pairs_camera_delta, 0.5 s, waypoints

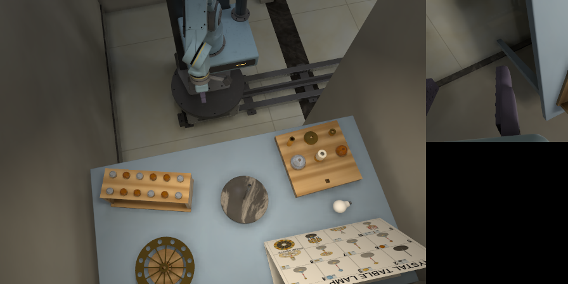R -34 -155 1171, 8 62 78, 10 77 -63, 65. Base. Camera 1947, -2 -35 -94

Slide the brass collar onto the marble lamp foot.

position x=+147 y=+46 z=+1 rotation rx=-3.3 ry=+23.5 rz=+24.7 | base forward=+0 left=+0 turn_left=+0.0
